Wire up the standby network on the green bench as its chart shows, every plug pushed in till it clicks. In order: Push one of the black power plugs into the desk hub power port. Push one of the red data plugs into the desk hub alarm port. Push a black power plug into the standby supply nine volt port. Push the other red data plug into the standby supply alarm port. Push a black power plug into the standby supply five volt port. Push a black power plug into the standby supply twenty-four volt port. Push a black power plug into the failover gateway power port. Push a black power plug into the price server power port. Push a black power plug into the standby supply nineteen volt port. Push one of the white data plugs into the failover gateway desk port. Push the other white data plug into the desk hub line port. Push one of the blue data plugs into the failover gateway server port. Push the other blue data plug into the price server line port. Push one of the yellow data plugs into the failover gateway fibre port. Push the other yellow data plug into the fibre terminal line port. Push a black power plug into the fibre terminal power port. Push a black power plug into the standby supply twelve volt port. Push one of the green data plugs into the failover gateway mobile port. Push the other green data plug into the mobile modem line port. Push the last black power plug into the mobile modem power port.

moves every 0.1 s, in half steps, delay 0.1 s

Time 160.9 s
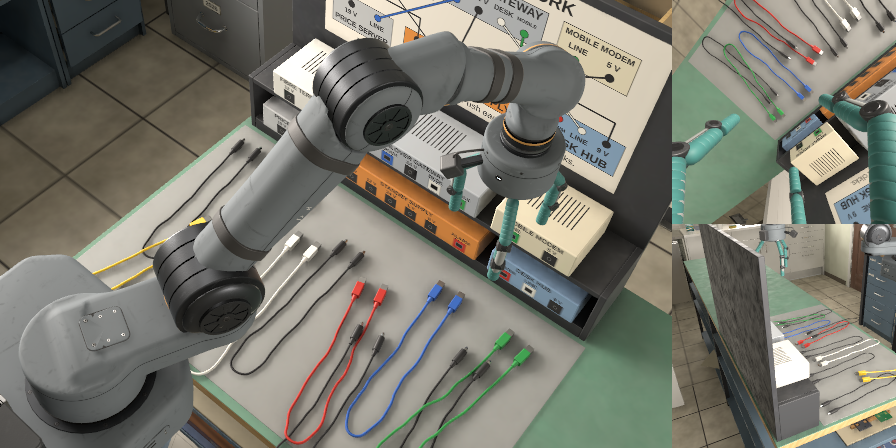C553 R565740431500600500423500563128e513650406

hold
B500505500
B500518500
B500534500
B500546500
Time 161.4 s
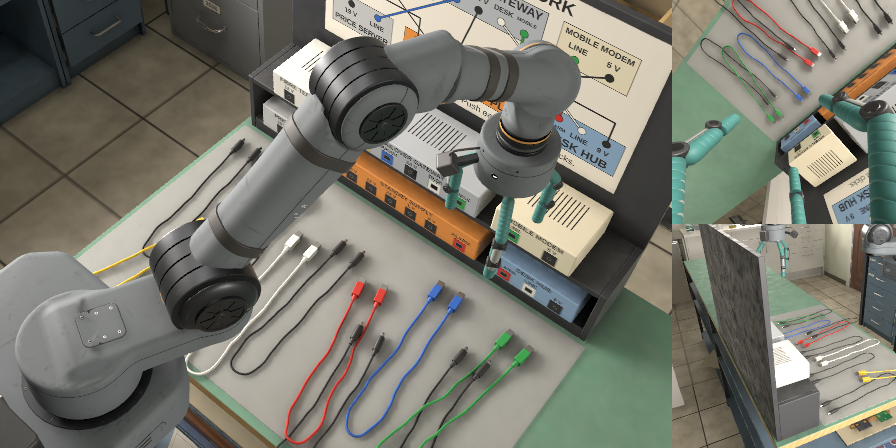C553 R562740433499600501423499564128e511650408

B499549500
B499544499
B500530499
B500513500
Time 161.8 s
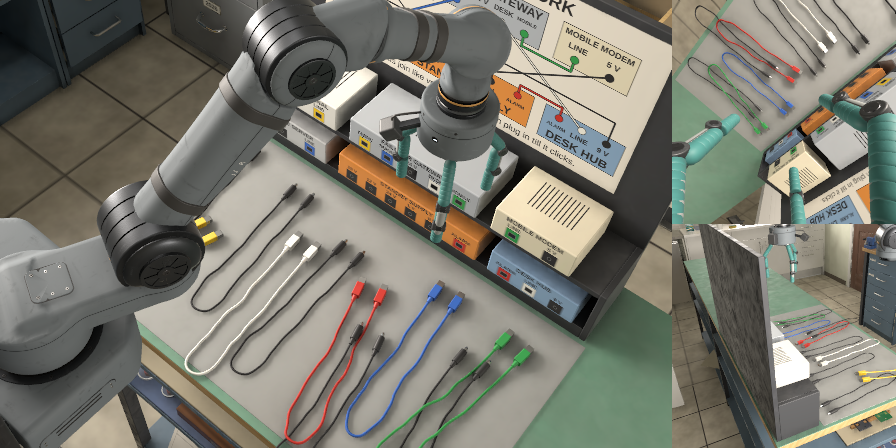C553 R544739447500600500423500563128e493649422

hold
hold
hold
hold
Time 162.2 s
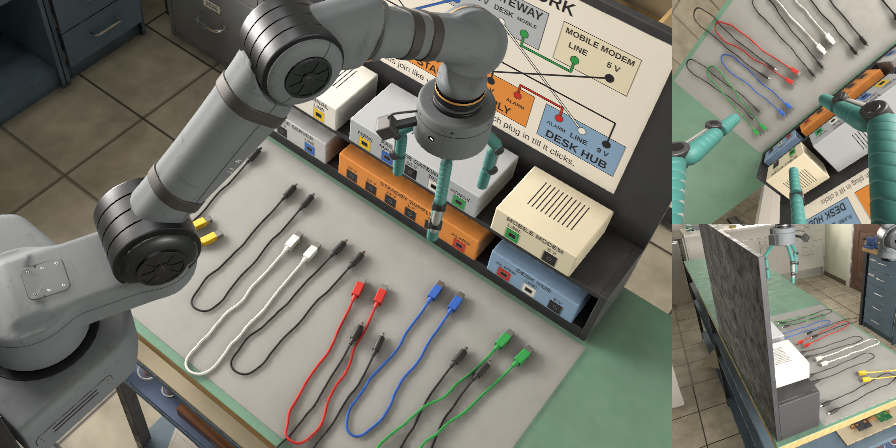C553 R545740446500600500423499564128e493650422

hold
hold
hold
E498498
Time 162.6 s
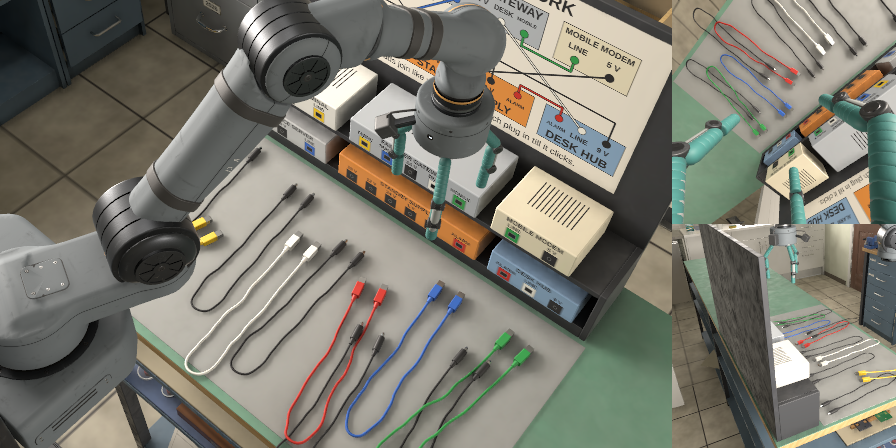C553 R545740447500600500423500563128e493650422

E482485
E457464
E436446
E432443
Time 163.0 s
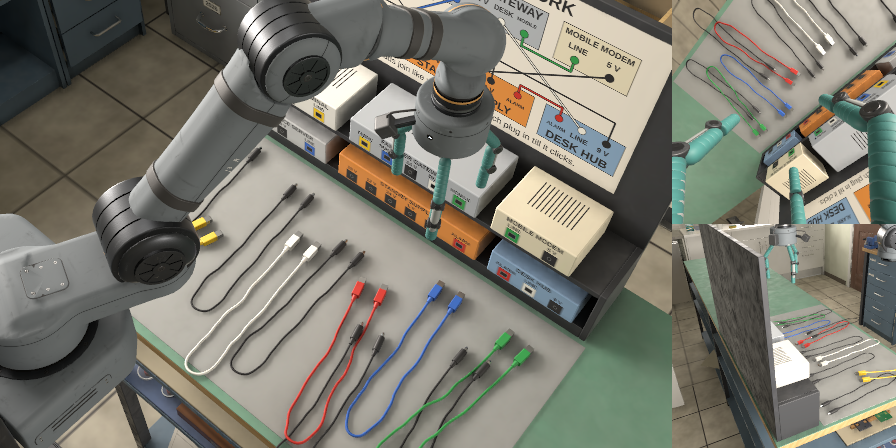C553 R545740447500600500423500563128e493650422

E451459
hold
hold
hold
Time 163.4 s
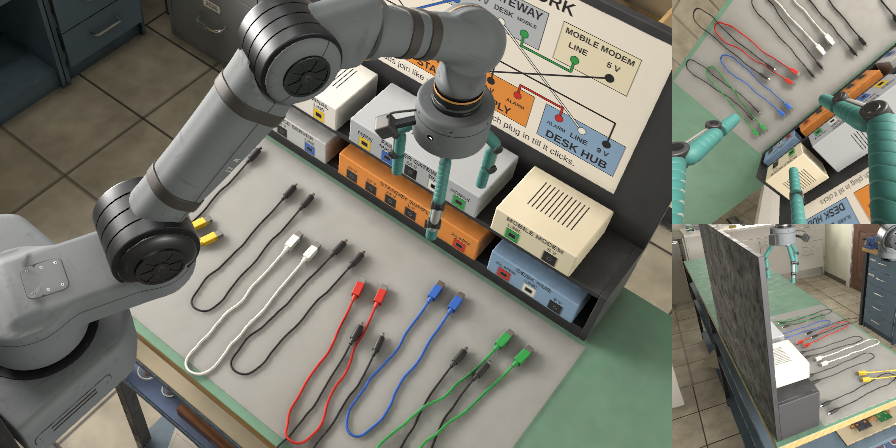C553 R545740447500600500423500563128e493650422

hold
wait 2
R494510493506506501460
R489522486514512504460
R484532477522518505460
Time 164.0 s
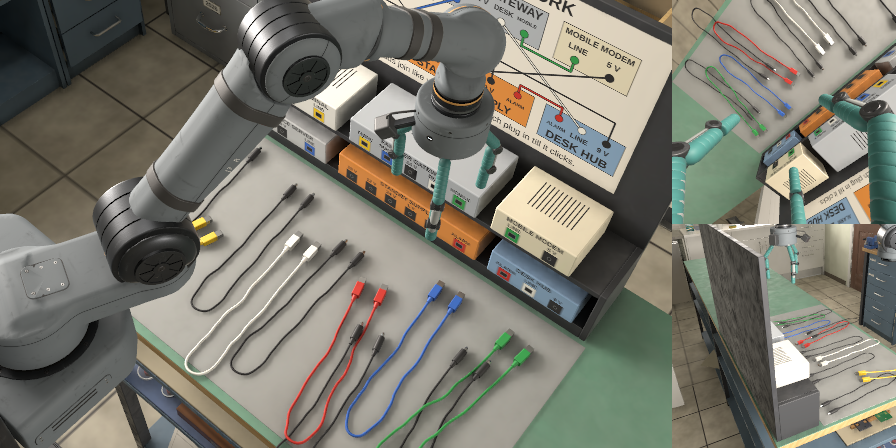C553 R544741446499600503425497566127e493648420

R483538475525522507460
R482542472527524508460
R481542474530524507460
R481542474528524506460
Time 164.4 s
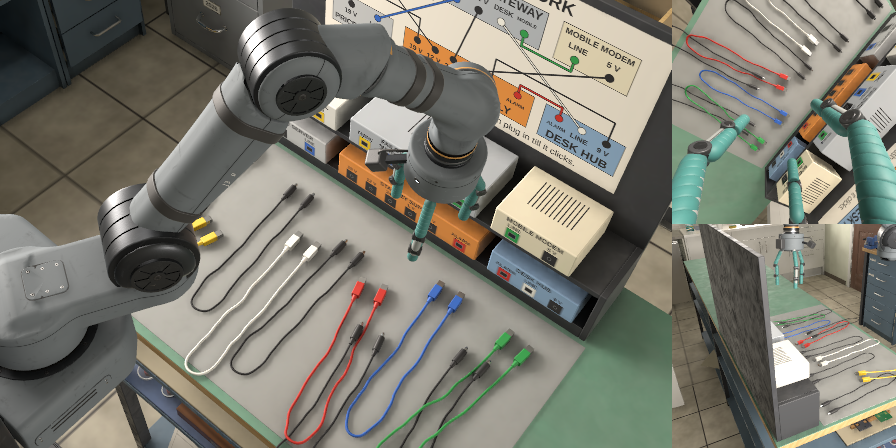C553 R541748442496598519435483574101e494647412

R482542472528524506460
R482542472527524508460
R482542472527524508460
R482542472528524506461
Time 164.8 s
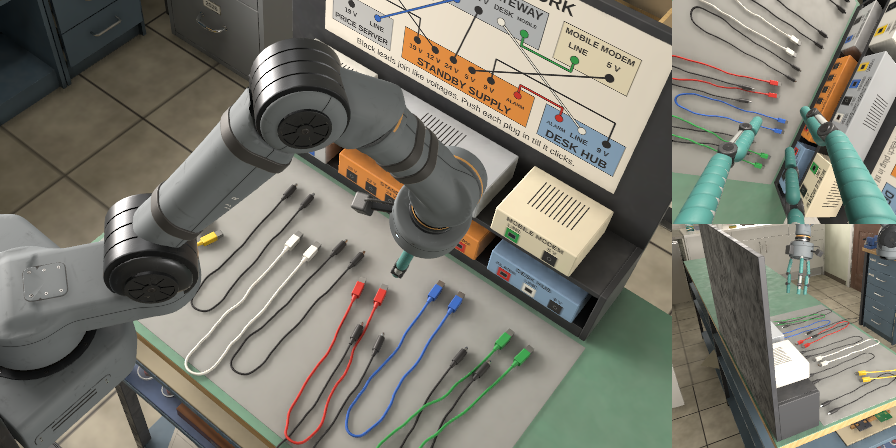C553 R536759435497591542452462579060e499648398

R482540472528524506500
R484540473527524508500
R484540473527524508500
R484542473528524506500
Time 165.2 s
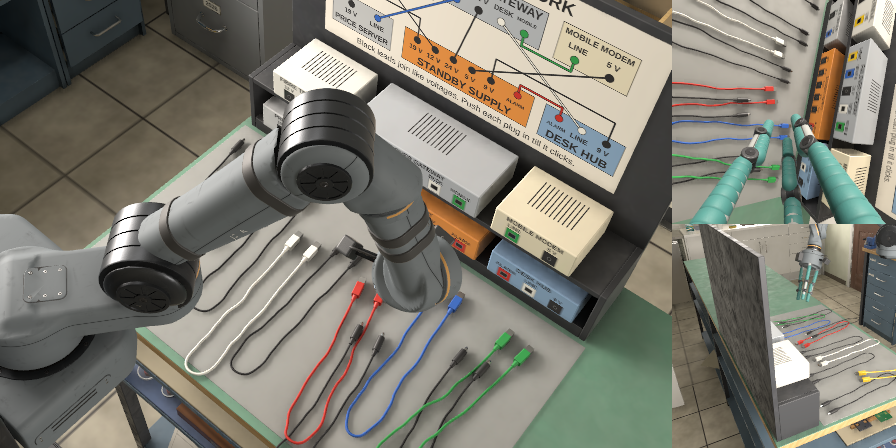C553 R533767430502582557467446577028e505653389

R484540473526522505500
R485540471526522505500
R485540471526524505500
R485540471527524508500
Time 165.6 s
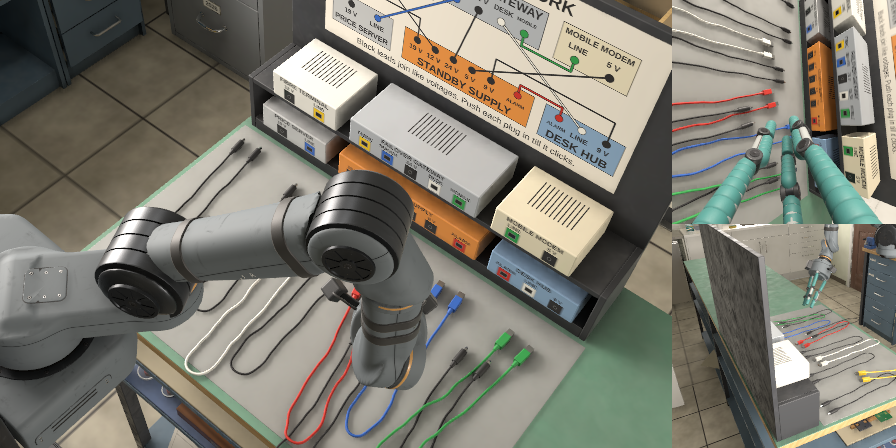C553 R529776424510569572483430569025e513666373

R485540471525524507500
R485540471525524507500
R485540471526524505500
R484540468526524505500
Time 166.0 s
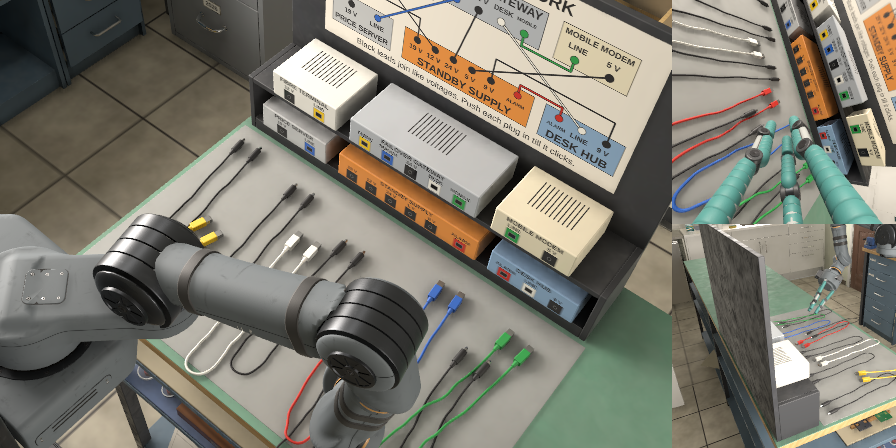C553 R526786417522552582500415553025e515691350

R485540469525524507500
R488544473525522507500
R489548480522518505500
R491548485512510503500
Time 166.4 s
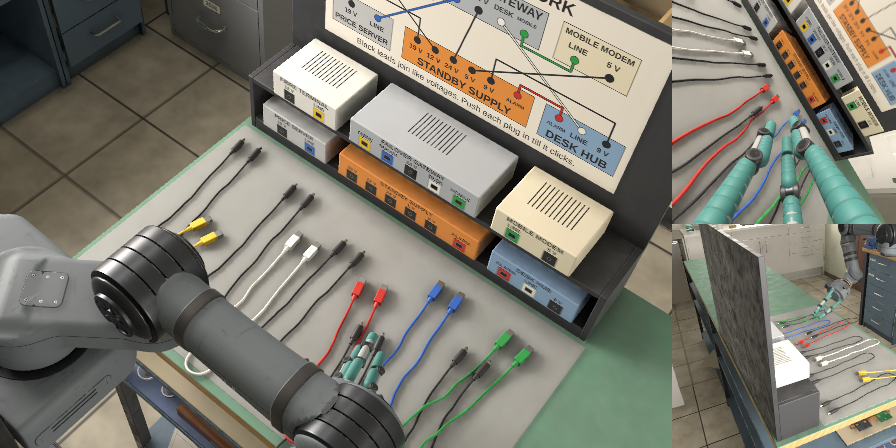C553 R523795411535536586511407535025e508713335

R494544493
R499528497
R500512500
hold
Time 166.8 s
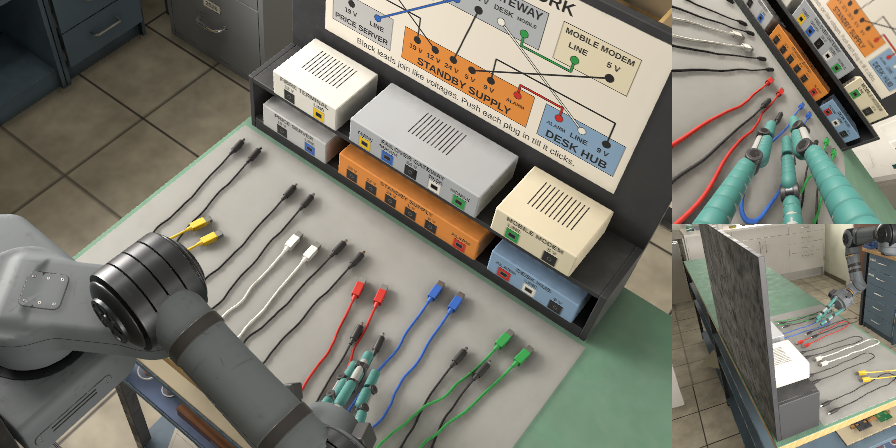C553 R522802409537533587513406531025e506720334

hold
hold
R505500509499500502496
R507502519
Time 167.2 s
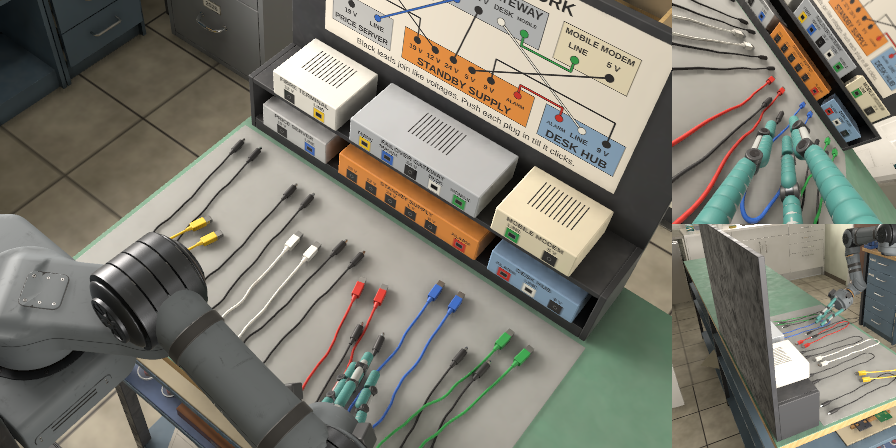C553 R522802409537534587513406531025e506720334

R507502523
R508500521
R507500519
R506500520
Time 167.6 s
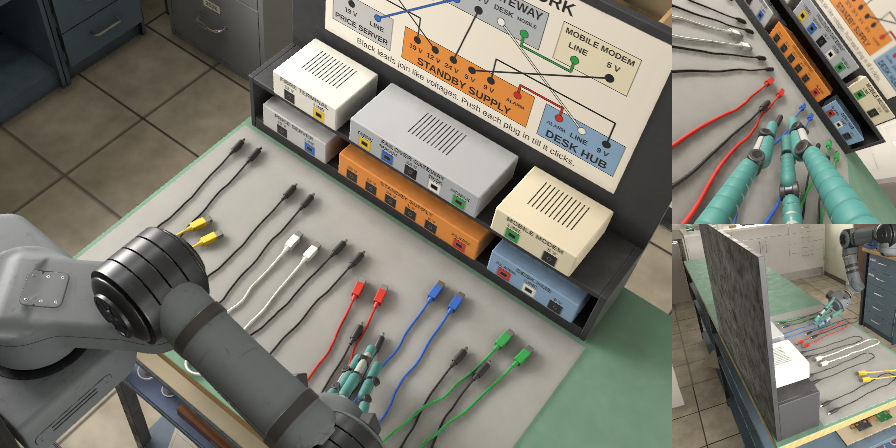C553 R523803414537535586514406532021e509720340

R508500521
R508500521
R508500521
R506502520
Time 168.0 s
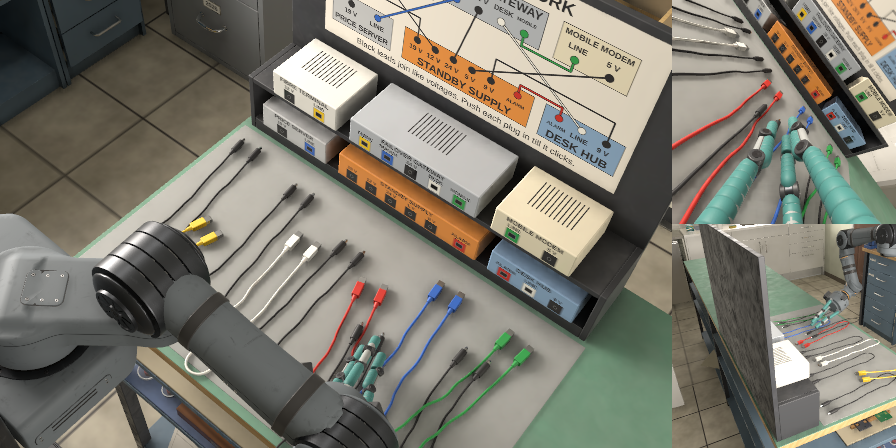C553 R525803418536535586514406532021e511720344

R506506520
R507508519
R507514514
R504518511
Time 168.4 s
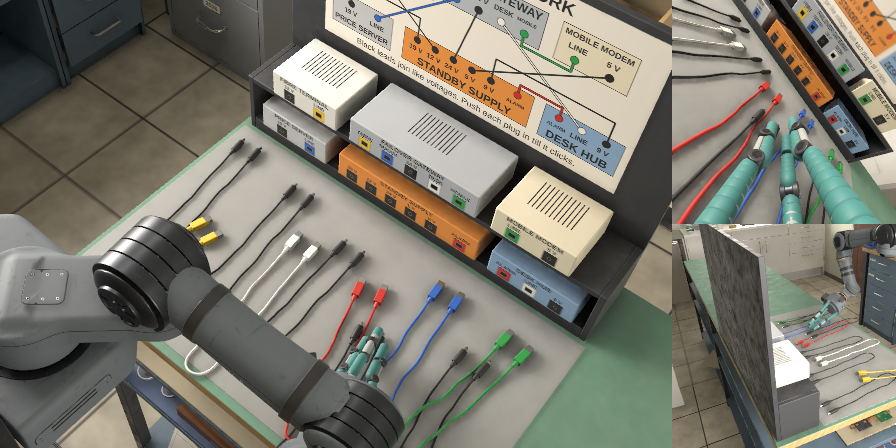C553 R527804423536534587514406532021e513722350

R502520505
R501520503
R502518501
R500514500500500500479
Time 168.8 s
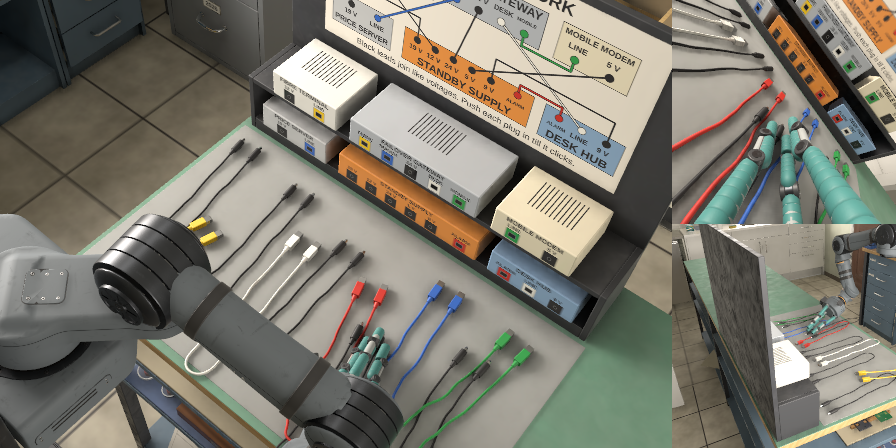C553 R527808424536534587514406531021e513726351

R503512499
hold
R502506501
R500500500
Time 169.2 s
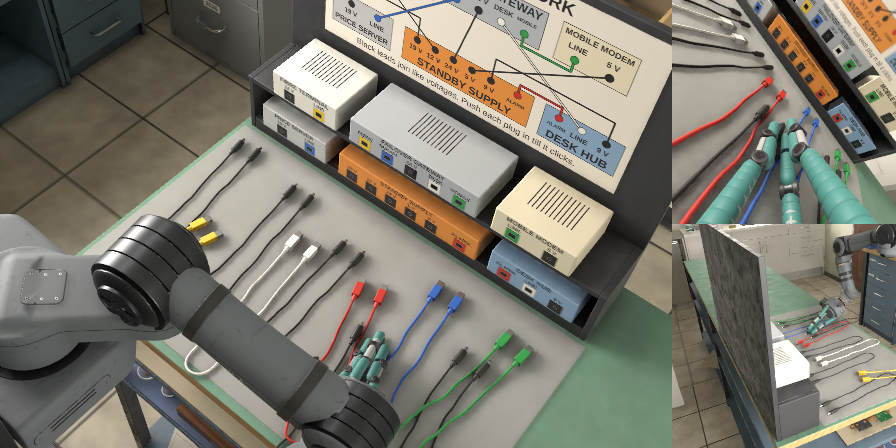C553 R527809424537533587513406530015e513727351

R499478502
R499454502
R500446500e513448495
R500452500e516458494
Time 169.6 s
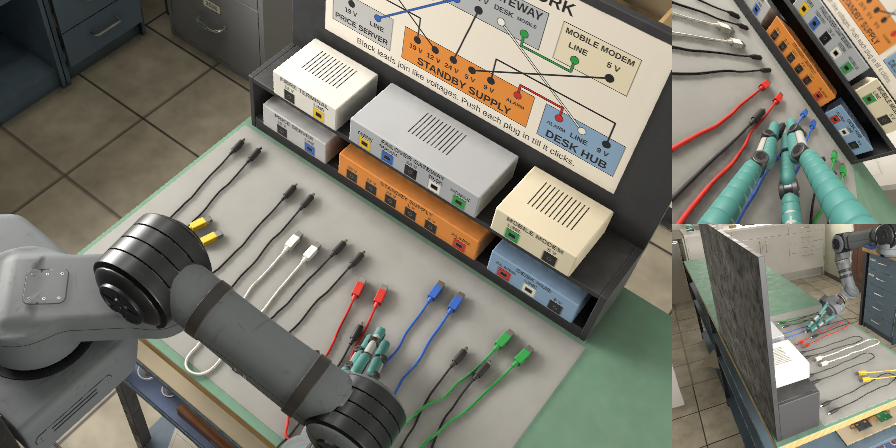C553 R527803424537535586514406532014e515718351

R500472500e506480496
hold
hold
hold
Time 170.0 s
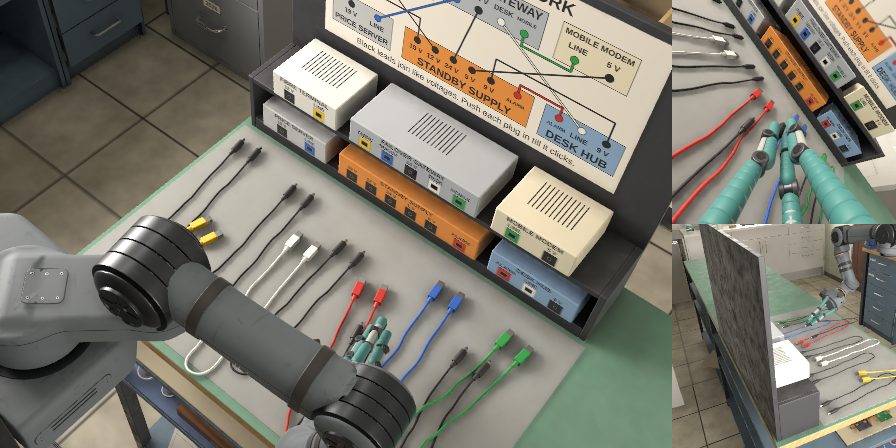C553 R527798424536534587513406531014e515716350

hold
hold
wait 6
R526496501500504500500
R555492501500508500500
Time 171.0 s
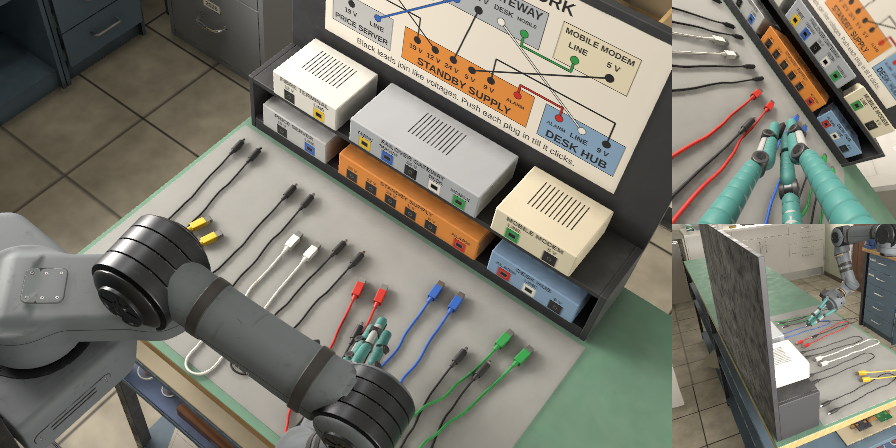C553 R529797424538534586514406531014e516715351

R581494501498510499500
R597496500498514499500
R605496501500514500500
R607498500500516500500
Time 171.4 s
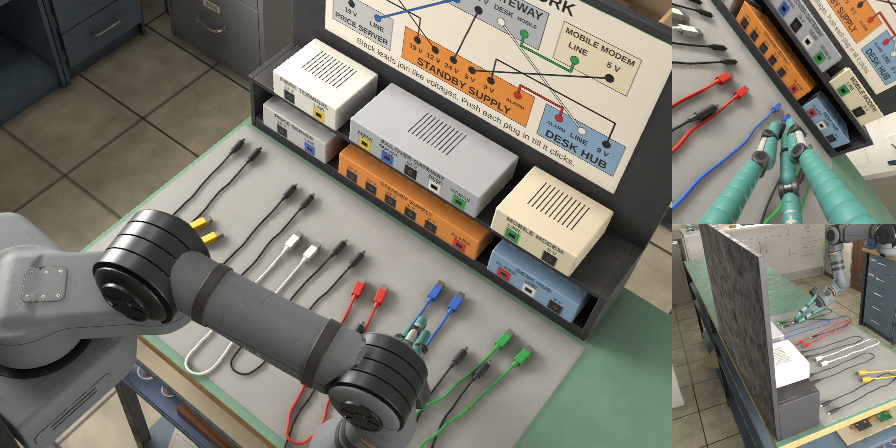C553 R549796424544535583517406530013e520711361

R607500500500516500500
R607500500498518499500
R607502500498518499500
R605504501498516499500
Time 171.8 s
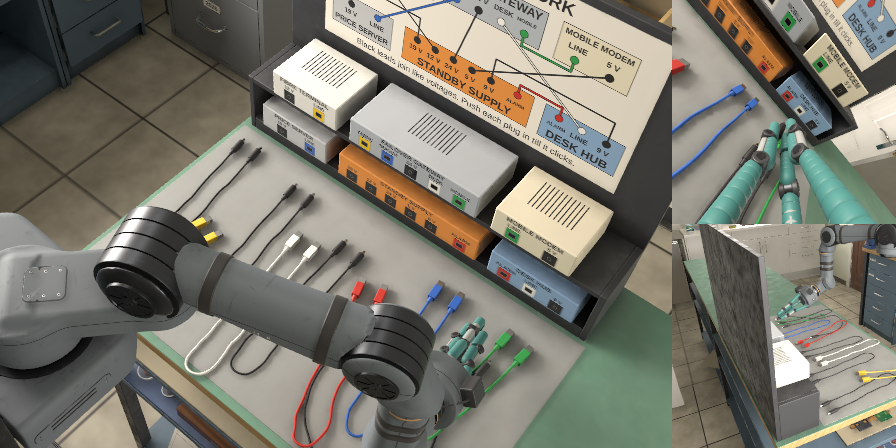C553 R572796424552534578520406528013e523712370

R603508505500516500500
R595512512498516499500
R570514521
R543514526498506499500
